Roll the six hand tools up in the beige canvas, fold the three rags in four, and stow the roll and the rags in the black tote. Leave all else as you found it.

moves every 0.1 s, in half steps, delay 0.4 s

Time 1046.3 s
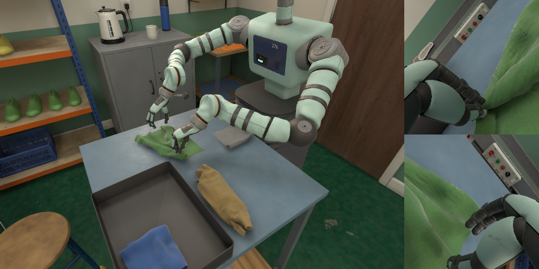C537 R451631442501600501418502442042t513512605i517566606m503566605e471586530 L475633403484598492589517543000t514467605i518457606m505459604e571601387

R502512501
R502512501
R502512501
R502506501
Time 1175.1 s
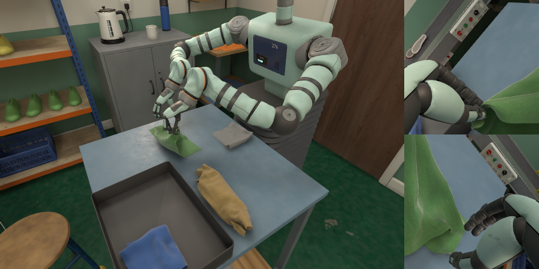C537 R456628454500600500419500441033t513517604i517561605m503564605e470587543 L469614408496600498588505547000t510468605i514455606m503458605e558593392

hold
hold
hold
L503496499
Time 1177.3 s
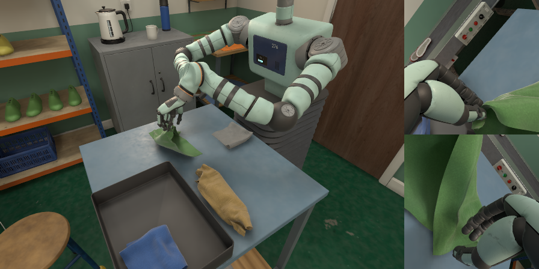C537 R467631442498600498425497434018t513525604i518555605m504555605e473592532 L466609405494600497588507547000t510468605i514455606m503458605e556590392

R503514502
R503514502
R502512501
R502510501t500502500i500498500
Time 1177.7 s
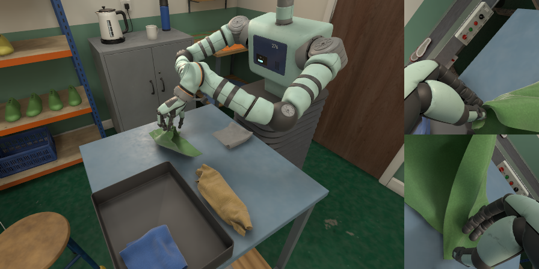C537 R468635440497600498426496433020t513523604i518556605m504555605e474594531 L466609405494600497588507547000t510468605i514455606m503458605e556590392

Rt500507499i500495499m500498500
Rt501512497i500492498m500496499
hold
Rt500504499i500497499
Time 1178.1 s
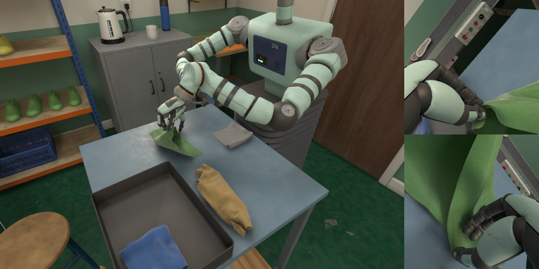C537 R469639440497600497426496433020t513523604i518556605m504555605e475596531 L466609405494600497588507547000t510468605i514455606m503458605e556590392

Rt500498501i500500501m500500501
Rt500498501m500500501
R499498502t500503499i499497499m500498500
R498498499t501508497i499494498m500496499
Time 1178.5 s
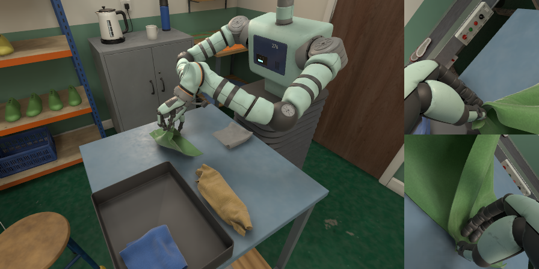C537 R469639440497600497426496433005t513533602i518549604m504552604e475596531 L466609405494600497588507547000t510468605i514455606m503458605e556590392

R498498499t501508497
Ri500496499
R500498500t500505499m500498500
R498498499t499492504i501504502m500502502
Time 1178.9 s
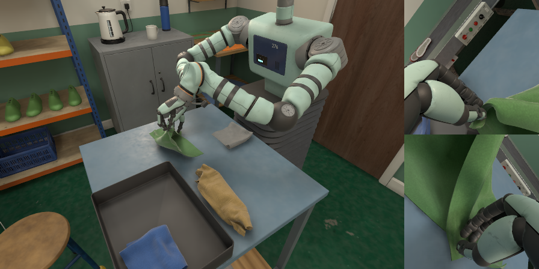C537 R469639440497600497426496433004t513533602i518548604m504551604e475596531 L466609405494600497588507547000t510468605i514455606m503458605e556590392

Rt499496504i501501502m500498502
R498498499t500498502i500500501
Rt500502501i500497501m500496501
R499500497t500504500i500496500m500496500
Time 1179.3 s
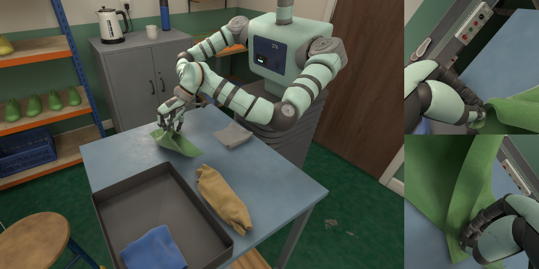C537 R468639440497600497426496433000t513537601i517545603m504548603e475596531 L466609405494600497588507547000t510468605i514455606m503458605e556590392

Rt500504500i500496500m500495500
R498500499t500506500i500495499m500495500
Ri500495499m500495500
Rt500508498m500498499
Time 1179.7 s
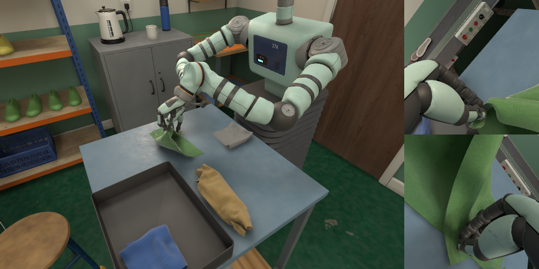C537 R467639439497600497426496433000t513534604i518545605m504545605e475596530 L466609405494600497588507547000t510468605i514455606m503458605e556590392

R502500501t501516495i499490496m500495497
Rt502522492i498487494m500493496
R502498501
Rm501495498
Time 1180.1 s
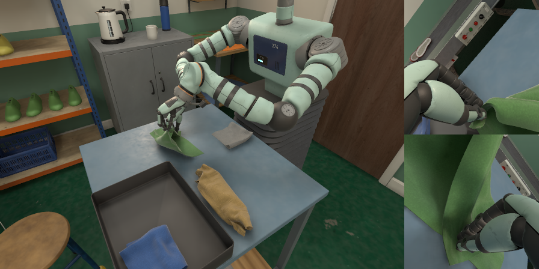C537 R467639439497600497426496433000t513535606i518543606m504540606e475595530 L466609405494600497588507547000t510468605i514455606m503458605e556590392

hold
hold
hold
R500490504
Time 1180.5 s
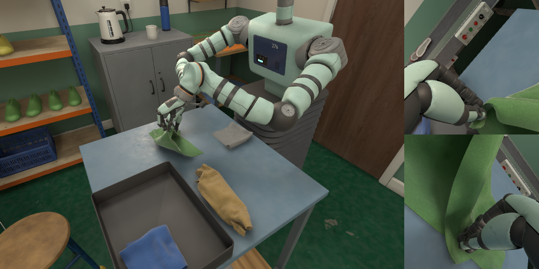C537 R467639439497600498426496433000t511538605i517540605m502537604e475595530 L466609405494600497588507547000t510468605i514455606m503458605e556590392

R496480507500502500500
R492474509
R491472511500502500500
R494470510500502500500e491480504
R494470510500502500500
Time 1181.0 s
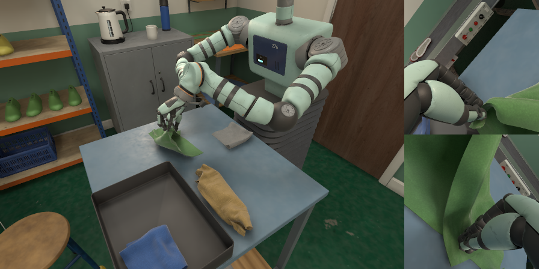C537 R467638439497600497426496433000t510537605i517540605m503537605e475595530 L466609405494600497588507547000t510468605i514455606m503458605e556590392

R492474509500502500500t502500500i501501501m501505501
R496480507500502500500
R500488504t502501499
R501494503t501501499i501500500
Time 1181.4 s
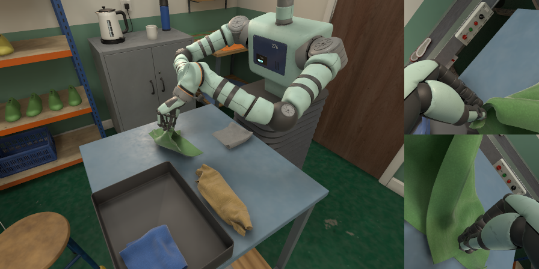C537 R464632441497600497424496435000t510537605i517540605m503537605e473592532 L466609405494600497588507547000t510468605i514455606m503458605e556590392

Rm500501500
Rt501502499
hold
Rt501503499m500499500
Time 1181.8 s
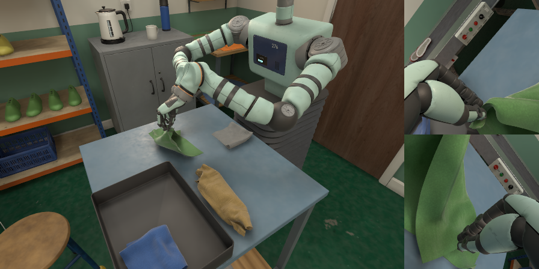C537 R463629442497600497424496435000t512535605i518542605m503541605e472590533 L466609405494600497588507547000t510468605i514455606m503458605e556590392

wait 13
R507502500
R514506497501500498500
R519512496502500497500
R525514494504500498500
R525514494
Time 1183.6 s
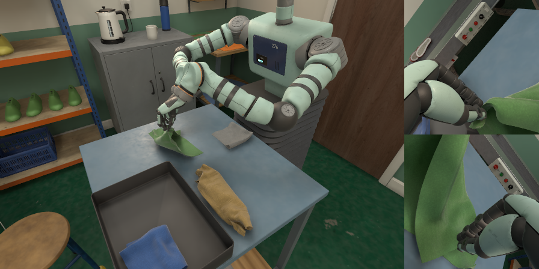C537 R464630442497600497424496435000t512535605i518541605m503541605e472590533 L466609405494600497588507547000t510468605i514455606m503458605e556590392

R519514496501500498500
R514514497t500502499
R507512500
R504512500
